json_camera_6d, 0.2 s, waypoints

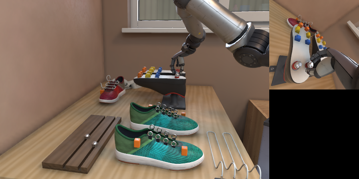R 210 -87 1094, 1 97 26, -61 -20 76, 25, tips 12 20 104, 20 58 106, 6 58 105, -8 34 55. Base. Camera 382, 0 -96 -27
{"arm": {"position": [0.210, -0.087, 1.094], "rotation": [-0.790, 0.164, -0.590, -0.612, -0.200, 0.765], "gripper": 0.025, "thumb": [0.012, 0.020, 0.104], "index": [0.020, 0.058, 0.106], "middle": [0.006, 0.058, 0.105], "ring": [-0.008, 0.034, 0.055]}, "base": [0.000, 0.000, 0.000]}

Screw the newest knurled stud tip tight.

{"arm": {"position": [0.210, -0.087, 1.095], "rotation": [-0.292, 0.258, -0.921, -0.957, -0.074, 0.282], "gripper": 0.023, "thumb": [0.013, 0.022, 0.104], "index": [0.020, 0.055, 0.105], "middle": [0.006, 0.056, 0.105], "ring": [-0.008, 0.034, 0.056]}, "base": [0.000, 0.000, 0.000]}
